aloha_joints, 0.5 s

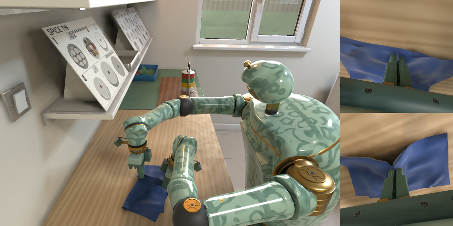R joints 109 -1 -86 59 -127 117 27, 604 25 62, -7 1 -100, -12 -99 0, 3. L joints 106 23 -93 117 98 -104 120, 513 35 22, 35 -5 -94, 14 99 -1, 2. Torso joints 151. Base. Camera 480 656 676, 3 -88 -47, -100 -4 2
[1.854, 0.394, -1.625, 2.034, 1.717, -1.814, 2.097, 0.02, 1.909, -0.010, -1.504, 1.025, -2.211, 2.038, 0.480, 0.03, 0.151, 0.000, 0.000, 0.000]

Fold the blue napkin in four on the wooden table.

[1.848, 0.392, -1.617, 2.011, 1.664, -1.804, 2.075, 0.04, 1.909, -0.010, -1.504, 1.025, -2.211, 2.038, 0.480, 0.02, 0.151, 0.000, 0.000, 0.000]
